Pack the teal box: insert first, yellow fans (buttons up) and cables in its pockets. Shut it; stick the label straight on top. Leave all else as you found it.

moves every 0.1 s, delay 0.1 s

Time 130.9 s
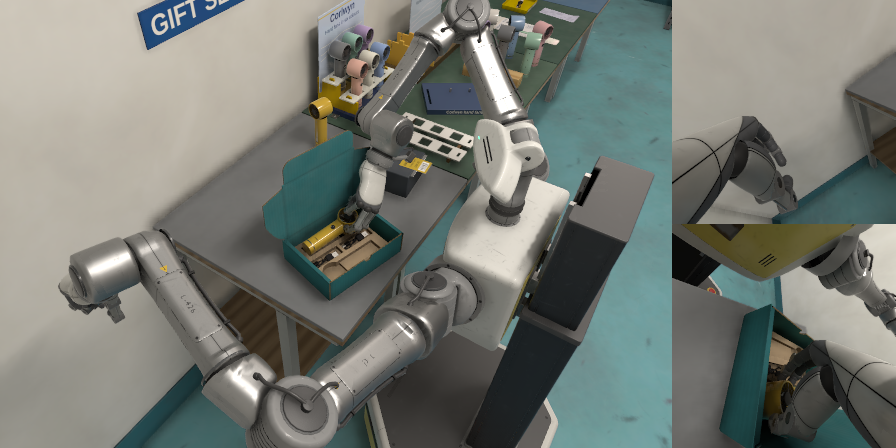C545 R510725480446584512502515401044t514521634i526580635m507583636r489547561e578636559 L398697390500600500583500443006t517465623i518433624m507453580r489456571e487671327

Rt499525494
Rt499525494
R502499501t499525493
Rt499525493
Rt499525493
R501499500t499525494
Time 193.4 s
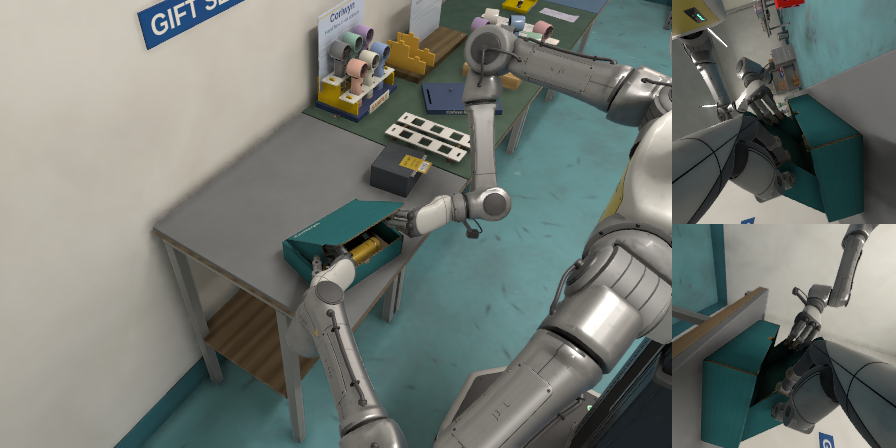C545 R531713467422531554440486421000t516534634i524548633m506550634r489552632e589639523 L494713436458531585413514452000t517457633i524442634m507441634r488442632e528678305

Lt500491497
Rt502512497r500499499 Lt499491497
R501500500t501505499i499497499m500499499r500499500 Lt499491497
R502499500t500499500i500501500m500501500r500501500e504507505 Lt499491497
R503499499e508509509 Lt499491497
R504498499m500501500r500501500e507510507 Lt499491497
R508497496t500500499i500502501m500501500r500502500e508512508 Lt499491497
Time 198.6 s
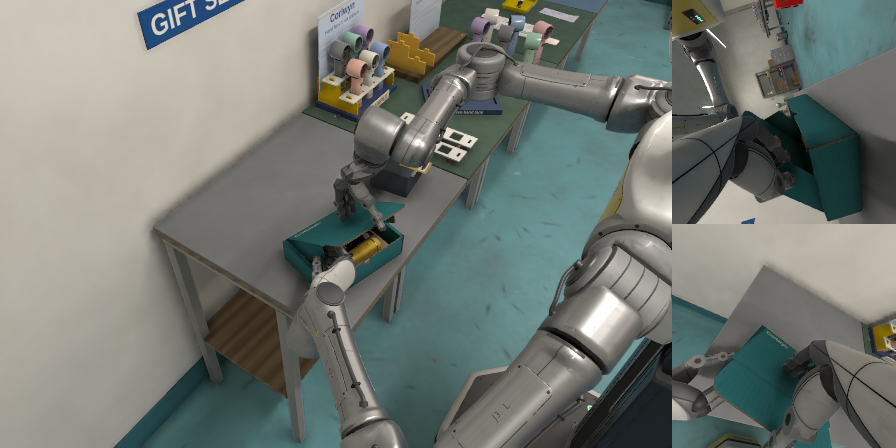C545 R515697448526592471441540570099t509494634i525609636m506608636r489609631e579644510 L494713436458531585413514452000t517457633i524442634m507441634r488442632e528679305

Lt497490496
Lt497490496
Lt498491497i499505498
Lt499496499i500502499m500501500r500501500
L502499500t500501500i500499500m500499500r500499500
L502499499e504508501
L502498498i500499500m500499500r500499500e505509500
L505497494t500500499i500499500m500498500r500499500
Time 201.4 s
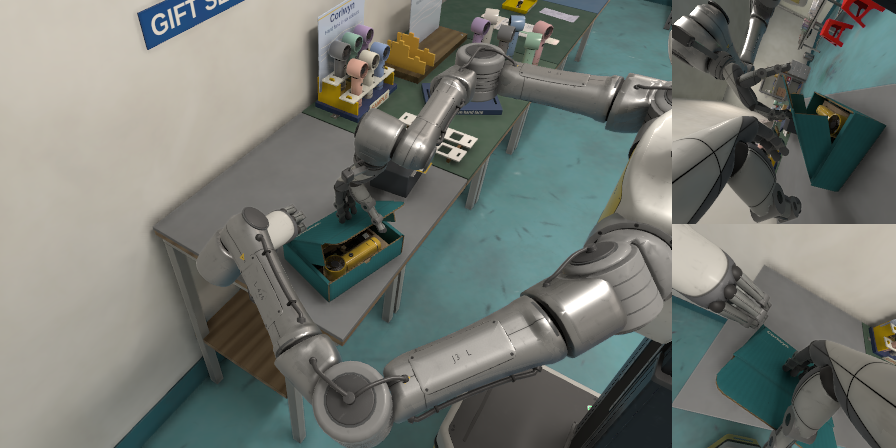C545 R515697448526592471440539570099t509494634i525609636m506609635r489609631e579644510 L471704446492582556423531444060t512487634i525412635m507411635r488411631e506666341

L504504545487500487500e490495564
R502499500 L508503541487499487500e494494561
L511503537487499487500e498493559
L515502531487500487500
L518502527488500487500
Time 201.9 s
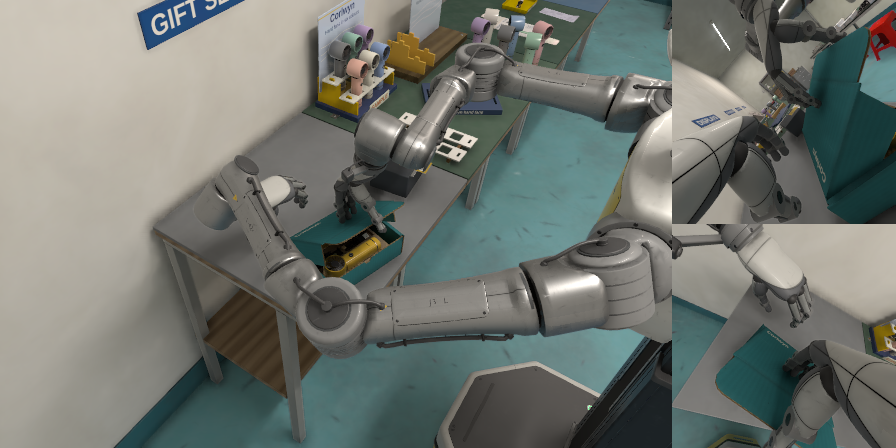C545 R515697448526592471440539570099t509494634i525609636m507609635r489609631e579644510 L474707466512592536431534437060t512487634i525412635m507411635r488411631e503663367

L520503523488500487500
L522506521487500487500
L520512516489500489500
L516520512492500492500
L511525505496499496500
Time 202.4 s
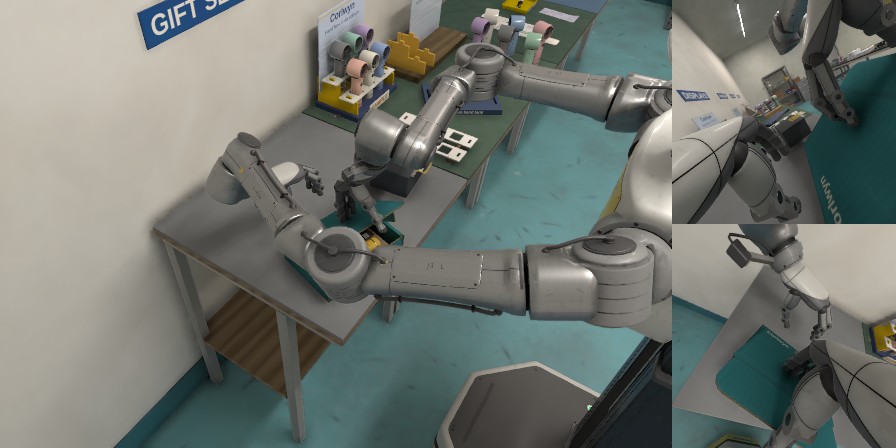C545 R515697448526592471440539570099t509494634i525609636m507609635r489609631e579644510 L485711477535592516439535429060t512487634i525412635m507411635r488411631e506662390

L507526500
L505520495500500500500
Rm500500499 L507511494
L506504495e500501496
hold
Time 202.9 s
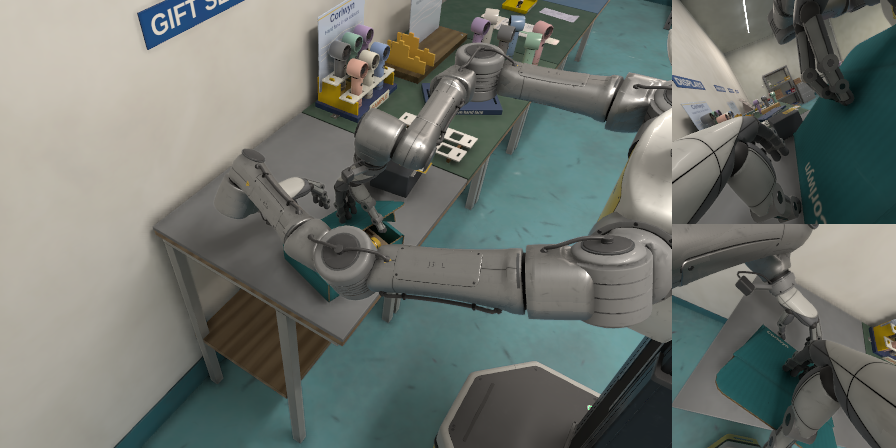C545 R515697448526592471440539570099t509494634i525609636m506608635r489609631e579644510 L489723477539591512441535428060t512487634i525412635m507411635r488411631e508668392

Rm500500501
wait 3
L502498499
hold
L503498499
hold
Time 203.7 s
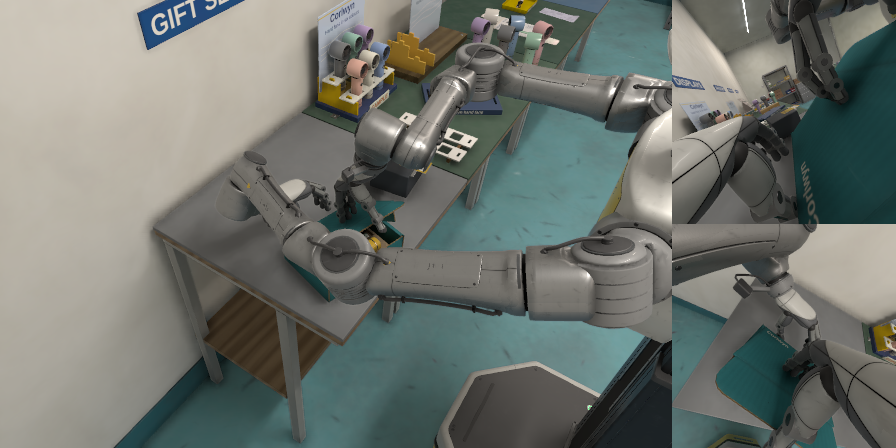C545 R515697448526592471440539570099t509494634i525609636m506608635r489609631e579644510 L489723477539591512441535428060t512487634i525412635m507411635r488411631e508667392

hold
Rm500501500 L502498500
R500500501499500500500
R498500502498501500500
R497501503499501501500
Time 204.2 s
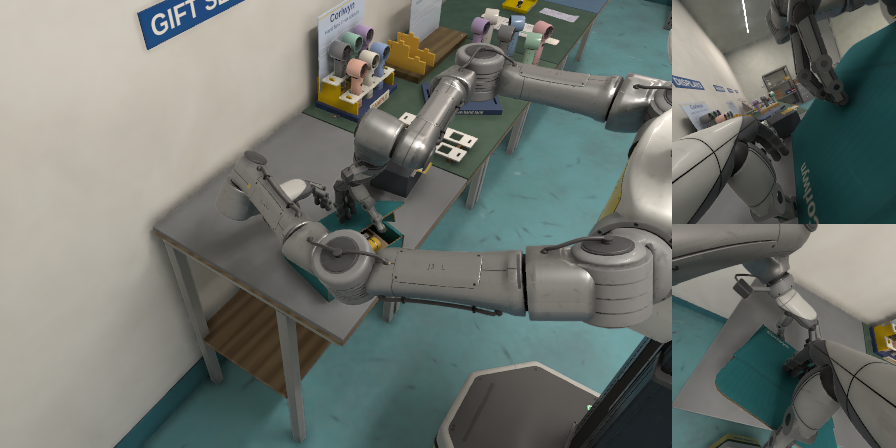C545 R514697448526592470441540570099t509494634i525609636m506609635r489609631e579644510 L489723477539591512441535428060t512487634i525412635m507411635r488411631e508668392

R498503502504501504500
R501505500509501508500
R504506497513500511500m500499500
R505508496515500512500
R505509496515500513500t501504501
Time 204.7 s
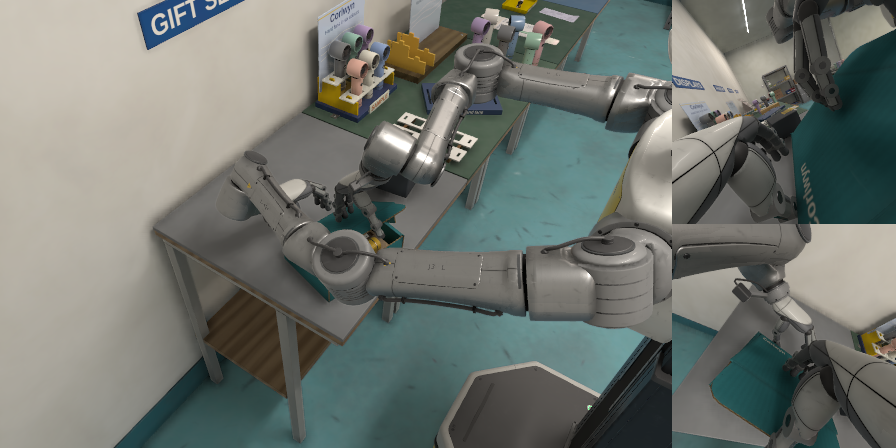C545 R514700448512598485437519575103t509489633i525609636m506609635r489609631e578644507 L489722477539591512441535428060t512487634i525412635m507411635r488411631e508668392

R504510497515500513500t501506501e493494488
R503511498516500513500t501508502e491484484
R503511499516500513500t501509502e490482481
R502511500516500513500t502512503e490482479
R499513504515500513500t502514504e491490479
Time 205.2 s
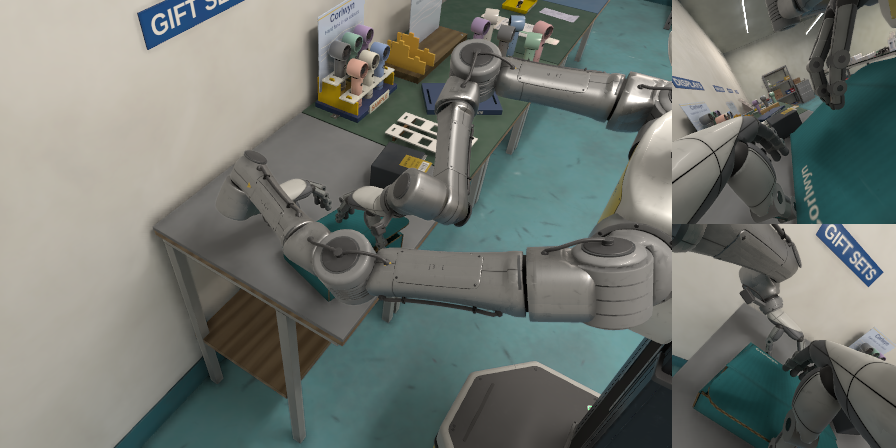C545 R514705447489599513436483575104t508486631i525609636m506608635r489609631e574637499 L489722477539591513440535428061t512488634i525412635m507411635r488411631e508667393

R495518509514501512500t502515504e492504481
R494514510511501509500t503518505
R499501504503501502500t503522505 Lt500497500
R506489495495500496500t503517504
R508482492490500492500t502512502
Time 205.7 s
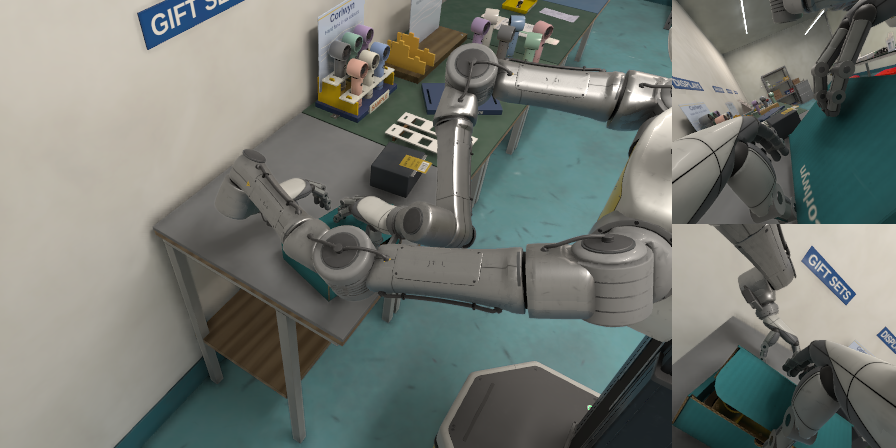C545 R513708448481596522438471573093t510499635i525609636m506608635r489609631e572637494 L488722477539591512440535428061t512488634i525412635m507411635r488411631e508667393

R508481493487501490500t501507501 Lt500497500
R506481495485501488500t500502500
R504484496487500489500t500498500
R503491497t499491499 Lt500498500
R502496499498500499500t499490498
